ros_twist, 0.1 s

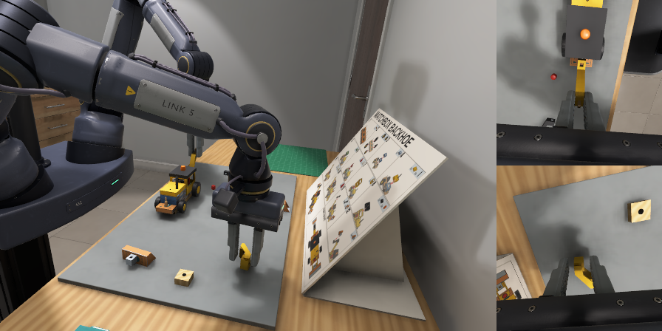R 611 -197 43, 0 0 -100, -100 10 0, 29. L 401 107 113, 0 0 -100, -100 1 0, 11. Base. Camera 686 -622 369, -17 92 -35, 98 21 7

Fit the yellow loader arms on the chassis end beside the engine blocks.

right_twist: {linear: {x: -0.001, y: -0.004, z: -0.044}, angular: {x: 0.00, y: 0.00, z: 0.00}}
right_gripper: {position: 0.029}
left_twist: {linear: {x: -0.001, y: 0.000, z: -0.033}, angular: {x: 0.00, y: 0.00, z: 0.00}}
left_gripper: {position: 0.009}
cmd_vel: {linear: {x: 0.000, y: 0.000}, angular: {z: 0.00}}
